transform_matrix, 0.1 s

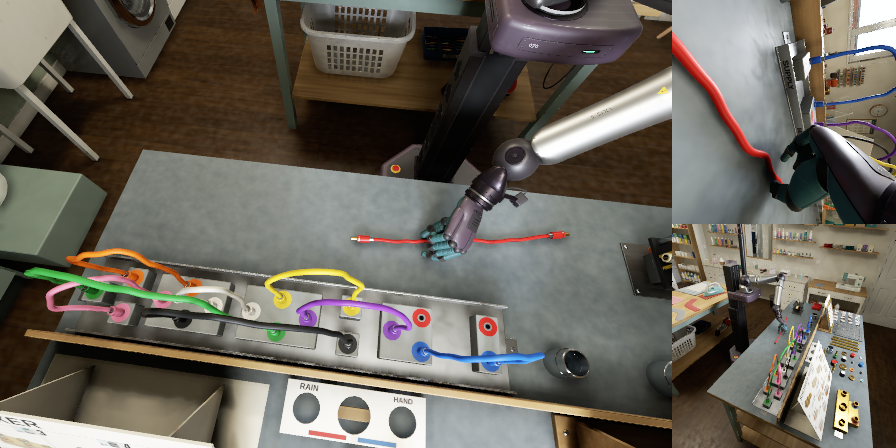R 557 -200 875, 3 -64 -77, 100 4 0, 18, tips 15 24 124, 15 70 125, 7 44 72, -10 40 65, -22 40 58. Base. Camera 822 -372 1506, -41 -5 -91, -13 99 1
matrix: -0.027 0.999 0.025 0.557 0.765 0.037 -0.643 -0.200 -0.643 0.002 -0.766 0.875; gripper: 0.018; thumb: 0.015 0.024 0.124; index: 0.015 0.070 0.125; middle: 0.007 0.044 0.072; ring: -0.010 0.040 0.065; little: -0.022 0.040 0.058
base: 0.000 0.000 0.000

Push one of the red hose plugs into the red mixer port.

gripper: 0.016; thumb: 0.015 0.025 0.124; index: 0.015 0.069 0.125; middle: 0.007 0.044 0.074; ring: -0.010 0.040 0.066
